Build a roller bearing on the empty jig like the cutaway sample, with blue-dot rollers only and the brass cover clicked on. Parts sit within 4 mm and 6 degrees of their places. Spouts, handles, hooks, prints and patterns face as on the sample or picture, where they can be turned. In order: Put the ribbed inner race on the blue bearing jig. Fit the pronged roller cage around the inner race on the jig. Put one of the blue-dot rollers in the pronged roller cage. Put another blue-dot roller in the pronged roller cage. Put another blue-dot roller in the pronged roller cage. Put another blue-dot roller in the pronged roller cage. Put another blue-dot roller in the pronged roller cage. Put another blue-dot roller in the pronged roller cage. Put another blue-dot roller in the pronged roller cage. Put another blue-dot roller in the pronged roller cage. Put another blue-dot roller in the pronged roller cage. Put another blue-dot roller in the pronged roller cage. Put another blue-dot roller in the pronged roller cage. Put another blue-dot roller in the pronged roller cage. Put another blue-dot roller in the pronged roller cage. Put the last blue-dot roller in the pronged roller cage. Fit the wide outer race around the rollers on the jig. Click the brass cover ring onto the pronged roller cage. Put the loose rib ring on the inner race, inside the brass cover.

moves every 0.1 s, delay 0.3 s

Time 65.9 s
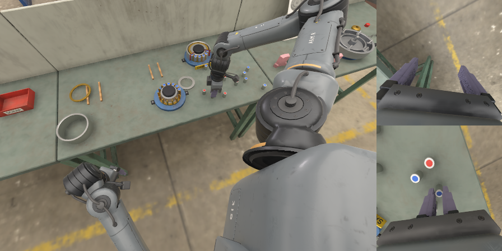C564 R534680383500600500499500400018e587565359 L430668263500600500472500404094e482643196 E427564

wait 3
R499493500
R499483500
R499470501
R497459500e514495491
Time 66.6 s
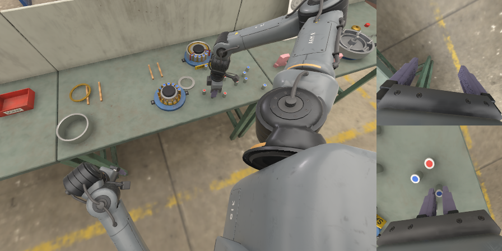C565 R534680383500600500499500400018e587565359 L430668263500600500472500404094e482643196 E427564

R484458499e505500497
R469466498
R455480498
R447493498
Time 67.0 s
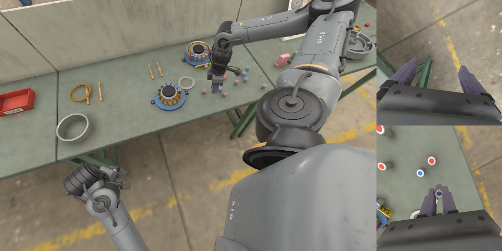C564 R533668383500600500499500400018e591562356 L430668263500600500472500404094e482643196 E427564

R445500497
R446501496
R449502497
R454503498
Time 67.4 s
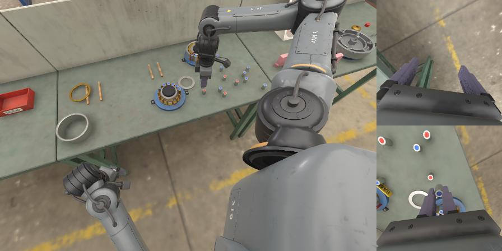C564 R515658382500600500499500400018e581565362 L430668263500600500472500404094e482643196 E427564

R468506498
R482508499
R493505500
R498501500
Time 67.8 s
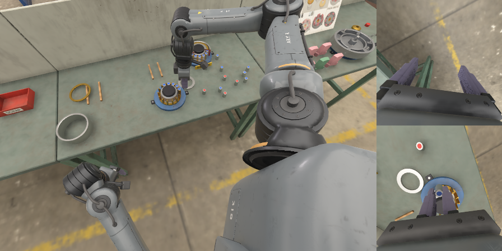C564 R493659381500600500499500400018e561571368 L430668263500600500472500404094e482643196 E427564

hold
hold
R500505500
R500510500
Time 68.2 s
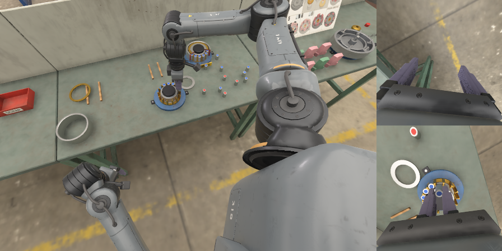C564 R488661380500600500499500400018e557573369 L430668263500600500472500404094e482643196 E427564

R500513500
R500515500
R500515500
R500514500
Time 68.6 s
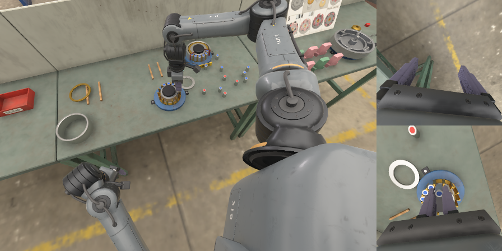C565 R488664380500600500499500400018e556573369 L430668263500600500472500404094e482643196 E427564

R500512500
R500510500500500500517
R500506500
hold
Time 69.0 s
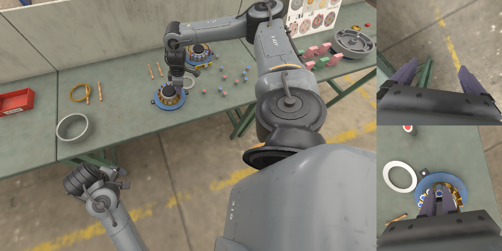C565 R488670380500600500499500400018e555575369 L430668263500600500472500404094e482643196 E427564

hold
hold
hold
hold
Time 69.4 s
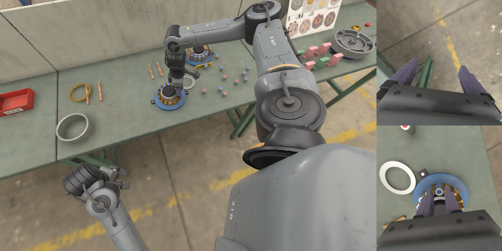C564 R488672380500600500499500400034e554576369 L430668263500600500472500404094e482643196 E427564

hold
R500494500
R502488501
R511485503500502500500
R523486505500504500500
R537492508500507500500
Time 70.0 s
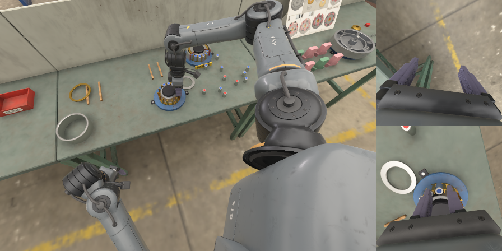C565 R488670380500600500499500400035e554575369 L430668263500600500472500404094e482643196 E427564

R545498509500508500500
R549500510500508500500
R549500510500509500500e538487488
R548500511500510500500e536490486
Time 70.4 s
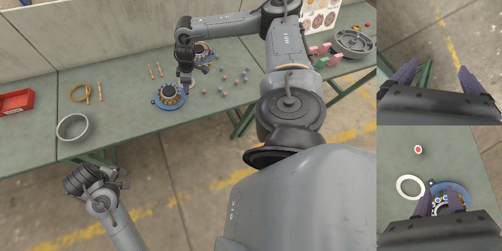C564 R500666383500600500491500400035e564571368 L430668263500600500472500404094e482643196 E427564

R547500510500510500500
R549500510500509500500
R548501510500509500500
R541508509500509500500
